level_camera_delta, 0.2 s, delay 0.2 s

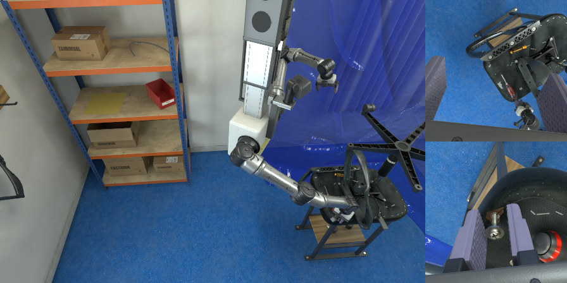R 756 1480 780, 0 100 0, -70 0 72, 24. L 701 945 1372, 33 94 6, 78 -24 -58, 94. Base. Camera 1585, -1 72 70, 100 1 0

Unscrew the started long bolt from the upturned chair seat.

R500499500500487500489 L500500500 B500500500
